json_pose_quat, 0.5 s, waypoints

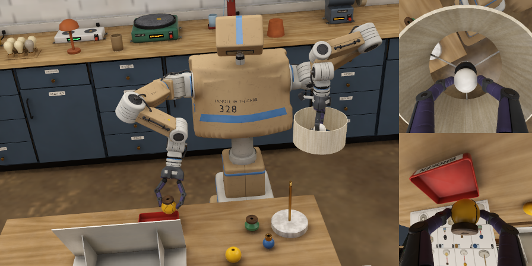R 393 -326 118, 53 -18 -83, 33 94 0, 51, tips 0 -34 146, 0 34 146. L 265 275 332, 0 -1 -100, -91 42 0, 40, tips 0 29 146, 0 -28 147. Base. Camera 1934 -184 1328, -86 0 -51, 4 100 -7
{"right": {"position": [0.393, -0.326, 0.118], "rotation": [0.290, 0.162, 0.942, -0.048], "gripper": 0.051, "thumb": [0.000, -0.034, 0.146], "index": [0.000, 0.034, 0.146]}, "left": {"position": [0.265, 0.275, 0.332], "rotation": [0.001, 0.539, -0.843, 0.003], "gripper": 0.040, "thumb": [0.000, 0.029, 0.146], "index": [0.000, -0.028, 0.147]}, "base": [0.000, 0.000, 0.000]}

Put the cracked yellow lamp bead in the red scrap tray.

{"right": {"position": [0.387, -0.381, 0.080], "rotation": [0.290, 0.197, 0.935, -0.059], "gripper": 0.036, "thumb": [0.000, -0.020, 0.143], "index": [0.000, 0.013, 0.141]}, "left": {"position": [0.265, 0.274, 0.333], "rotation": [0.000, 0.539, -0.843, 0.002], "gripper": 0.025, "thumb": [0.000, 0.012, 0.142], "index": [0.000, -0.001, 0.137]}}
